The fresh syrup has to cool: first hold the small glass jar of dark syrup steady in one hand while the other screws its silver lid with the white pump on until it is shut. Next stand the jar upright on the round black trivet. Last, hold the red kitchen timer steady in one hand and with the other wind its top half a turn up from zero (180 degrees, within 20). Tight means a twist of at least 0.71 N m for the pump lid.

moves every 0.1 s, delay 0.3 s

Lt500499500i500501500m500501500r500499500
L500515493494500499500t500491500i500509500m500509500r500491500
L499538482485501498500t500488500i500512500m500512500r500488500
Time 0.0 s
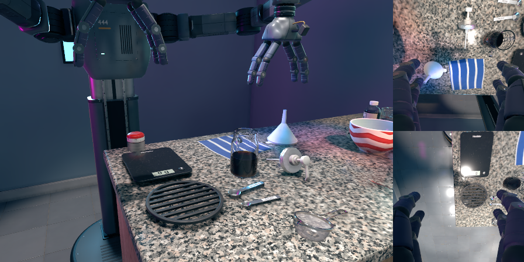C517 R456502400500600500591500541151t522413676i522587676m478587676r478413676e357453433 L561520460500600500409500459151t522588676i522412676m478412676r478588676e554470565

L500555478481502498500t500489500i500511500m500511500r500489500
L502560480482502499500t500492500i500511500m500511500r500489500
L503562483484501499500t500495500i500511500m500511500r500489500
L503563485486501498500t500495500i500511500m500511500r500489500
L503547490490501499500t500494500i500511500m500511500r500489500
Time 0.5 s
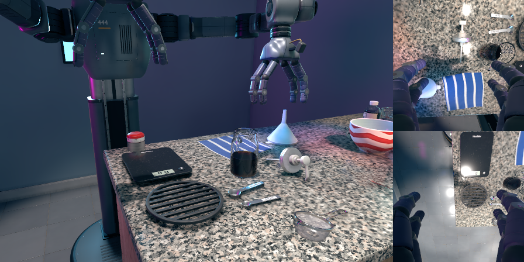C517 R456502400500600500591500541151t522413676i522587676m478587676r478413676e357453433 L561541451502597477408493462129t522574676i522426676m478426676r478574676e554476572

L501521496t500493500i500511500m500511500r500489500
Lt500492500i500511500m500511500r500489500
L499499501499500499500t500492500i500511500m500511500r500488500
Lt500491500i500512500m500512500r500488500
Lt500491500i500512500m500512500r500488500
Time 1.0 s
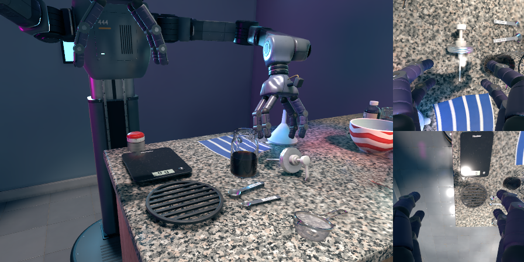C517 R456502399500600500591500541151t522413676i522587676m478587676r478413676e357453433 L562559446502593464407488464102t522564676i522443676m478443676r478557676e554480574

Lt500491500i500512500m500512500r500488500
Lt500491500i500512500m500512500r500488500
Lt500489500i500512500m500512500r500488500
Lt500488500i500512500m500512500r500488500
Lt500488500i500506500m500506500r500494500
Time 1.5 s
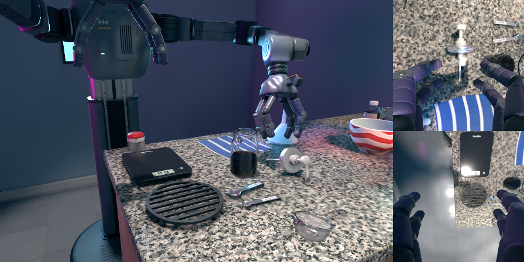C517 R456502399500600500591500541151t522413676i522587676m478587676r478413676e357453433 L562559446503593464407489464074t522552676i522459676m478459676r478541676e554480574

Lt500488500i500506500m500506500r500494500
L500500500t500487500
Lt500493498i500513497m500513497r500487497
Lt500497500i500501500m500501500r500499500
L499502499t500496500i500502500m500502500r500498500
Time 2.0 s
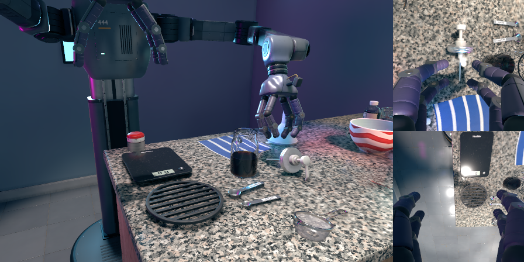C517 R456502400500600500591500541151t522413676i522587676m478587676r478413676e357453433 L562559446503593464407489464043t522534676i522471676m478471676r478528676e554480574

L498515494500499500500t500498500i500501500m500501500r500499500e501500491
L497528488t500493498i500509497m500509497r500491497
L498531485500499500500t500495500i500503500m500503500r500497500
L499529488t500497501i500501501m500501501
L500522492t500498501
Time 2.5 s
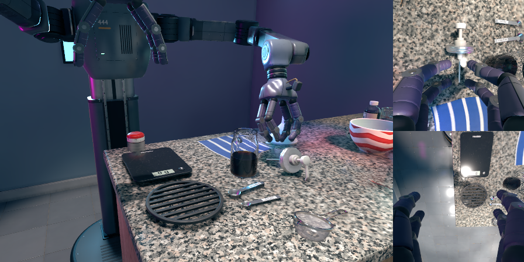C517 R456502400500600500591500541151t522413676i522587676m478587676r478413676e357452433 L562564444503593464408489463029t522526676i522477675m478477675r478522675e554480573

L501513496t500497499i500505499m500505499r500495499
L500506498t500497500i500502500m500502500r500498500
L500502499t500496500i500504500m500504500r500496500
Lt500497501i500503501m500503501r500498501
L500501500t500496501r500497501
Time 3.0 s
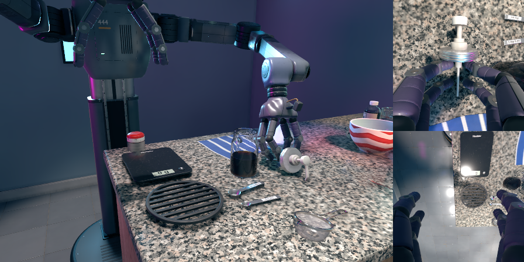C517 R456502399500600500591500541151t522413676i522587676m478587676r478413676e357452433 L562576439503593464408489463019t522520675i522482675m478482675r478518675e554484564

L500501500t500495500i500504500m500504500r500496500
L500501500t500499500i500501500m500505500r500495500
Lt500501499m500505500r500495500
L500502499i500500499m500505500r500496500
Lm500505500r500495500
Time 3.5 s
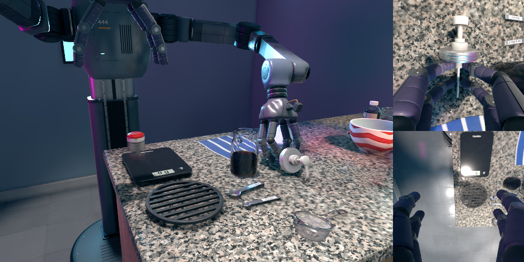C517 R456502400500600500591500541151t522413676i522587676m478587676r478413676e357452433 L562576439503593464408489463011t522515677i522485676m478486676r478514676e554484564

Lt500495499i500506498m500505498r500495498
L500501500t500488496i500515494m500513493r500486493
Lt500483493i500522490m500521488r500479488
R502499501500498500500t500504500i500496500m500496500r500504500 L500499500i500522490m500522489r500479489
R511492504502486498500t500512500i500488500m500488500r500512500 L500486500
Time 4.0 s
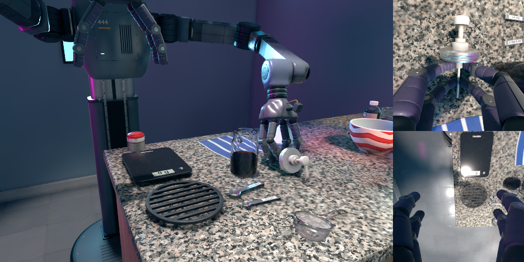C517 R456502400500600500591500541151t522413676i522587676m478587676r478413676e357452433 L561577439503593464408489463010t522515676i522486675m478490676r478510676e554484564

R521485507503473495500 L499470500i500522490
R525482510503467494500t500509500i500489500m500489500r500511500 L496459502497504500500
R525482511502466494500t500506500i500489500m500489500r500511500 L490456504495508501500
R524483512502467493500t500505500i500489500m500489500r500511500 L483453507492513501500
R524483513502467492500t500506500i500489500m500489500r500511500 L478450508490518500500
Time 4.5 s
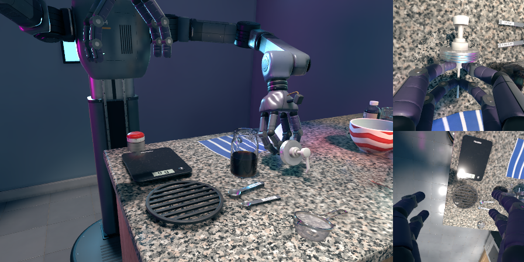C517 R464497402505600505572493569131t522425676i522575676m478575676r478425676e363453433 L561566439502593462407488465008t522514675i522487675m478491675r478509675e554482567

R523484512501467492500t500507500i500496500m500496500r500504500 L476451509488520499500
R523483513500467491500t500508500i500496500m500496500r500504500 L475451509486520499500
R522484514499467490500t500508500i500497500m500497500r500503500 L475452509485519499500
R522484514499467490500t500503500i500489500m500489500r500511500 L475452510485519498500
R521484515498468490500t500499500i500498500m500498500r500502500 L474452510484519497500
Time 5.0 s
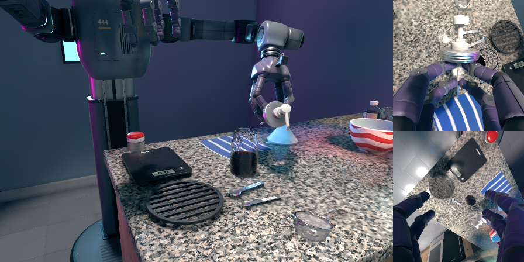C517 R478488409514598513515485598108t522435676i522563676m478563676r478437676e373453434 L549539443489584446401486498008t522514675i522487675m478491675r478509675e553478584

R521485515498468489500t500501500i500496500m500496500r500504500 L473453510483519497500
R521485516497468488500i500504500m500504500r500496500 L473454510482518496500
R520485517497468488500 L473454510481517495500e489501525
R519485517496469487500e512500503 L473454510480517494500e489503523
R519485518496469487500 L475458510481515495500e490503520
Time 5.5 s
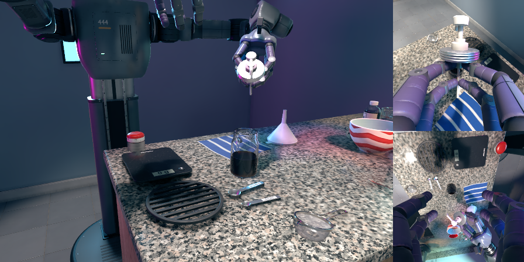C517 R490479417522595521453492588099t522439676i522557676m478557676r478443676e381454435 L534513448472566430406498535008t522514675i522487675m478491675r478509675e548476600

R518485519495469486500 L484473506487509497500
R518487520495469485500
R518486519494470485500
R518487520494470485500
R517487521493470484500
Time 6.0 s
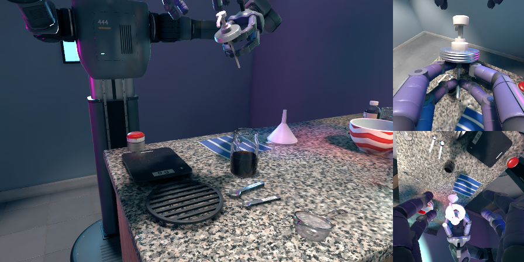C517 R501471428531591529412515546101t522440676i522560676m478560676r478440676e388454437 L524495452461549422416516552008t522514675i522487675m478491675r478509675e544477609

R515488521493473485500
R509492513496484491500
R503497504499495497500
hold
hold
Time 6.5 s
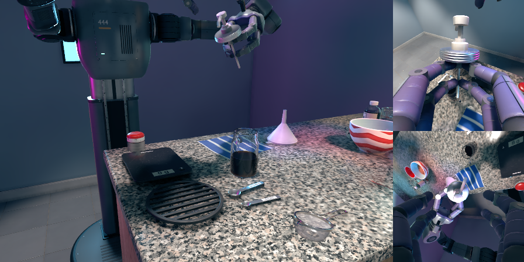C517 R510465438537586535409540497101t522440676i522560676m478560676r478440676e394455439 L524496452461549422416516552008t522514675i522487675m478491675r478509675e544477609

R499500500
hold
hold
L499499500
L499499500
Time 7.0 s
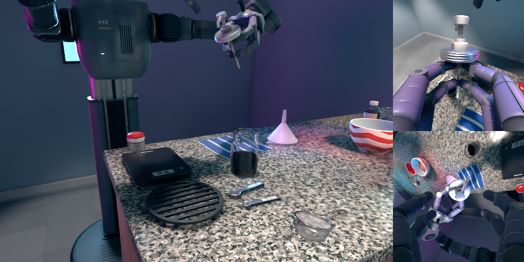C517 R510465437537586535409541497101t522440676i522560676m478560676r478440676e393456439 L524496452461549422416516552008t522514675i522487675m478491675r478509675e544477609

hold
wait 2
R504514505501499499500
R509528510
R512534512
R513531512501500500500t500506500i500497500m500497500r500503500
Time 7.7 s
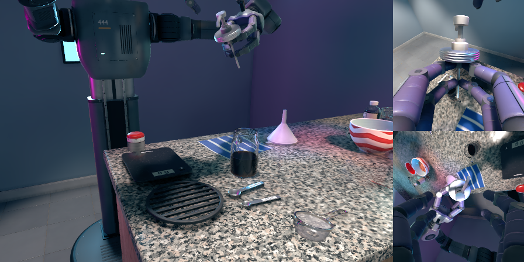C517 R510465438538586535409541497101t522440676i522560676m478560676r478440676e393456439 L524496452461549422416516552008t522514675i522487675m478491675r478509675e544477609

R511526512t500513500i500489500m500489500r500511500 Lr500481491
R508518510
R506514507t500500499i500497500m500497500r500503500
R504512505t500510498i500484498m500484498r500516498
R502508503t500506500i500493500m500493500r500507500
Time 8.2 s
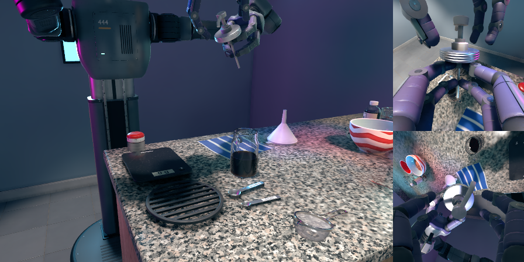C517 R516481444538585537409541497086t522448676i522554676m478554676r478446676e394464438 L524496452461549422416515552008t522514675i522487675m478491675r478509675e544477609

R501503501t500511501i500488500m500488500r500512500
Rt500511501i500488501m500488501r500512501
R500500501t500512500i500493500m500488500r500512500
Rt500506498i500490498m500492498r500508498
R500501501t500517495i500473492m500476492r500522493
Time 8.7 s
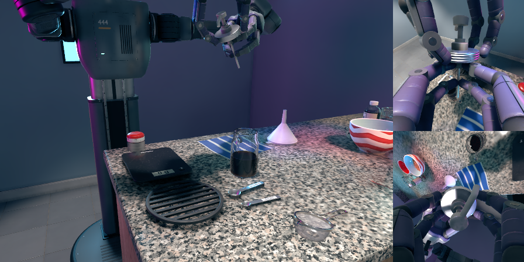C517 R518485446538585537409541497063t522459676i522541676m478540676r478459676e395466438 L524496452461549422416516552008t522514675i522487675m478491675r478509675e544477609

Rt500527491i500457485m500461485r500536486
Rt500530490i500456483m500460484r500539484
R500500500i500457484m500461485
Rr500538485 Li500523489m500520490
Lt500489495i500517492m500515493r500485493
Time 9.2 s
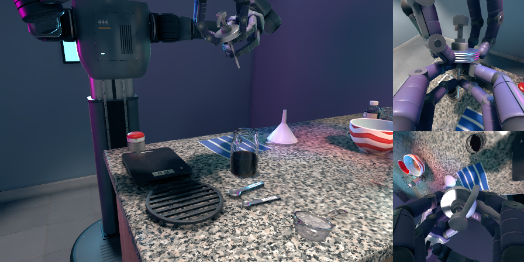C517 R518486446538585537409542497057t523462676i522538676m478535675r478465675e395467438 L524496452461549422416515552008t522514675i522487675m478491675r478509675e544477609

Lt500496499i500506498m500505498r500495498
L500499501t500501500i500499500m500499500r500501500
L501498503t500502500i500498500m500498500r500502500
L503496506t500503500i500497500m500497500r500503500
L509487520t500504500i500496500m500496500r500504500
L514483531500499500500t500504500m500493500r500507500
L511499526498492502500t500511500i500488500m500485500r500515500
R499499501499498499500 L504522512496484504500t500518500i500481500m500478500r500522500
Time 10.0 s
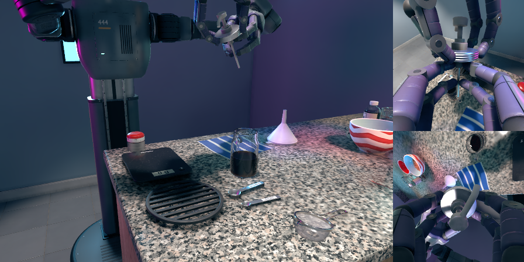C517 R518486446538585537409542497057t523463675i522538676m478535675r478465675e395467438 L525494454461549422416516552014t522517676i522484675m478488675r478512675e542477612

R499498494493490497500 L499544497495479505500t500525500i500475500m500473500r500527500
R498498486488481496500 L495558488494477506500t500527500i500472500m500472500r500528500
R498498484486476496500 L494563486494478506500t500523500i500475500m500474500r500525500
R498499485485474496500 L496564488493481505500t500513500i500484500m500483500r500517500
R497497487485474496500 L496565489493483505500
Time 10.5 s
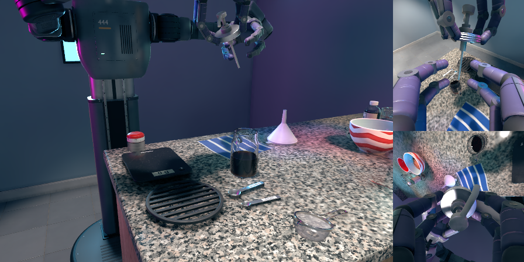C517 R518486445537586536410543490057t523463675i522538676m478535675r478465675e396466438 L530501462476544413406513533051t522536676i522466676m478467676r478533676e533477624

R496497488486474497500 L496565490493484505500e525506467
R495496486487474498500 L497565491493485504500t500501500e529507457
R495497486487474498500 L497561491494487504500
R495498486488473498500 L498539495497492502500
R495497487489473499500 L499514499
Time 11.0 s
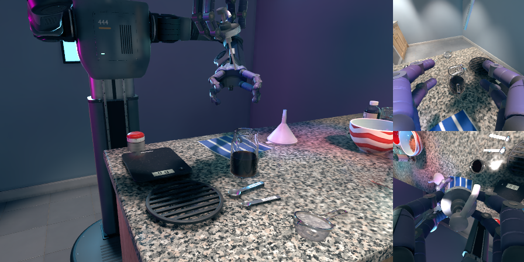C517 R516484436527593527434538435057t523463675i522538676m478535675r478465675e402459442 L528538454507529405400503494097t522558676i522442676m478442676r478558676e543478611

R493497489489473500500
R492496490489473500500i501457484m501462486r501538486
R492497489490472500500i501457484m501462486r501538486
R493498487491472501500i501457484m501462486r501538486
R493498487491472502500i501457484m501461486r501538486
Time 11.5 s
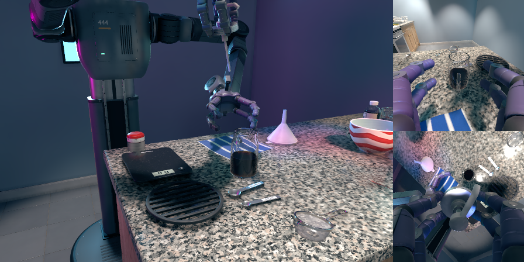C517 R512483429517597518477521405057t523463675i522538676m478535675r478465675e405455446 L528551452515526405401500484097t522559676i522442676m478442676r478558676e547481602

R492498489491472502500i501457484m501461486r501538486
R491497491492472503500i501457484m501462486r501538486
R490497490493472504500i501457484m501462486r501538486
R490498489494471504500i501457484m501462486r501538486 L499500500
R491499489494473504500i501457484m501462486r501538486
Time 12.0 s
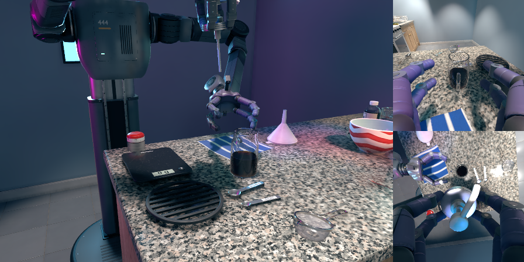C517 R508482422508599508529505404057t523463675i522538676m478535675r478465675e407451448 L528551452515526405401500484097t522559676i522442676m478442676r478558676e547481602

R494498493496484503500i502457484m502462486r502537486
Ri502457484m502462486r502537486
R499499501500499500500i502457484m502462486r502537486
R500500501t498528491i502457484m502462486r502538486
Ri502457484m502462486r502538486
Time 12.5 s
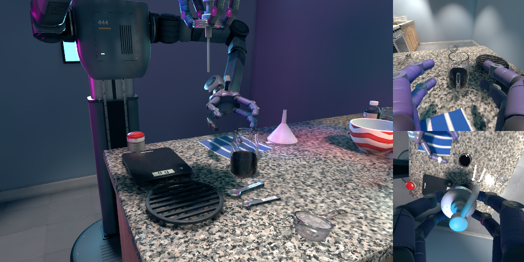C517 R504482417500600500565500424057t523463675i522538676m478535675r478465675e408449449 L528551452515526405401500484097t522559676i522442676m478442676r478558676e547481602

Ri502457484m502462486r502537486
Ri502457484m502461486r502537486
Ri502457484m502461486r502537486 L500500500
Ri502457484m502461486r502537486 L500500499
Ri502457484m502461486r502537486
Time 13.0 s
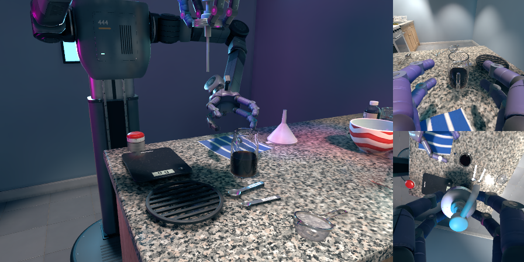C517 R503482417500600500566500425057t522463675i522538676m478535675r478465675e408449449 L528551452515526405401500484097t522559676i522442676m478442676r478558676e547481602

Ri502457484m502461486r502537486
Ri502457484m502461486r502537486
Ri502457484m502461486r502537486
Ri502457484m502461486r502537486 L501505494t500499500m500501500r500499500
Ri502457484m502461486r502537486 L503515481
Ri502457484m502461486r502537486 L505522471t500497500i500504500m500504500r500496500
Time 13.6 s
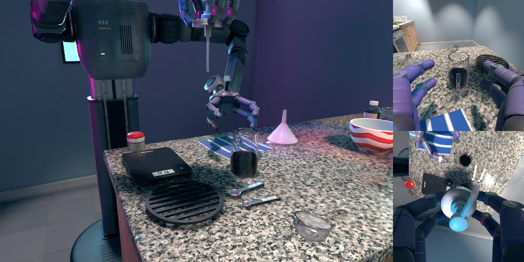C517 R503481417500600500566500425057t522462675i522538676m478535675r478465675e408449449 L528551452515526405401500484097t522559676i522442676m478442676r478558676e547481602

Ri502457484m502461486r502537486 L505525468t500491500i500513500m500513500r500487500
Ri502457483m502462485r502537486 L505523470t500499500i500502500m500502500r500498500
Ri502457483m502462485r502537486 L504521473t500490499i500515499m500515499r500485499e507509464
Ri502457483m502462485r502537486 L504517478t500501500i500497500m500496500r500504500e504508468
Ri502457484m502462486r502537486 L503512483e502506477
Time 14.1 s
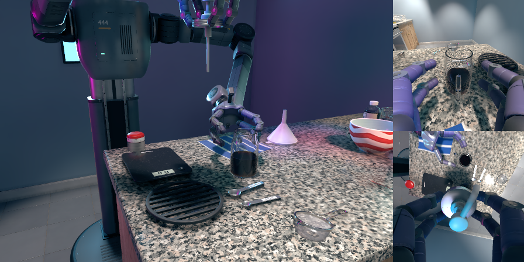C517 R504482417500600500566500425057t522463675i522538676m478535675r478465675e408449449 L530562438515526405401500485084t522552676i522450676m478450676r478550676e552487584

Ri502458484m502462486r502537486 L501509490t500495500i500505500m500505500r500495500
Ri502458484m502462486r502537486 L501503495t500488500i500512500m500512500r500488500
Ri502457484m502462486r502537487 L501501499i500512500m500512500r500488500
Ri502457484m502462486r502537487 L500500500t500497500i500501500m500501500r500499500
Ri502457484m502462486r502537487 Lt500489498i500516497m500517497r500483497
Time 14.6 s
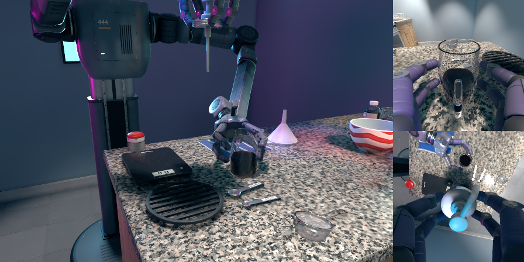C517 R504482417500600500566500425057t522462675i522538675m478535675r478465675e408449449 L531569429515526405401500484073t522546676i522454676m478454676r478546676e553490573

Ri502457484m502462486r502537486 L500501499t500478495i500533492m500533492r500466492
Ri502457484m502462486r502537486 Lt500469491i500546485m500546485r500454485
Ri502457484m502462486r502537486 Lm500545486r500455486
Ri502457484m502462486r502537487 Li500544486
Ri502457484m502462486r502537487
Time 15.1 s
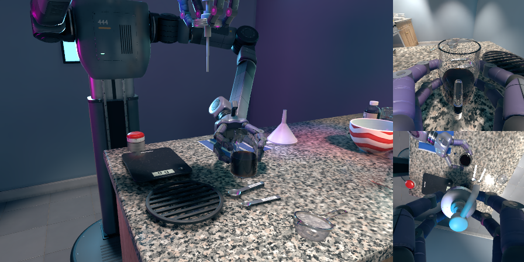C517 R503481417500600500566500425057t522462675i522538675m478535675r478465675e408449449 L531569429515526405401500484069t522544676i522456676m478456676r478545676e553490573

Ri502457484m502462486r502537487 L500501500
Ri502457484m502462486r502537486 L500494501
Ri502457484m502462486r502537486 L500483501
Ri502457484m502462486r502537487 L495470498499501500500
Ri502457484m502462486r502537487 L485462496499503500500
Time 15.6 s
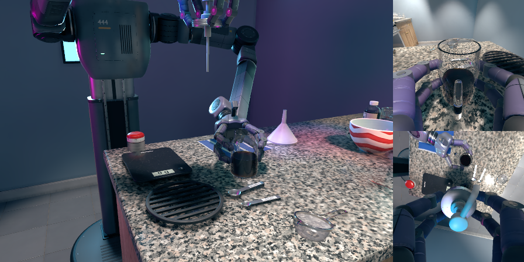C517 R503482417500600500566500425057t522462675i522538675m478535675r478465675e408449449 L532568429515527405401500484068t522543676i522456676m478456676r478544675e553490573

Ri502457484m502462486r502537487 L476460494500506500500t500468491i500546485m500546485r500455485
Ri502457484m502462486r502537487 L471460491499508500500
Ri502457484m502462486r502537487 L469463489499509500500
Ri502457484m502462486r502537487 L467466487500509500500
Ri502457484m502462486r502537486 L466469484500509500500
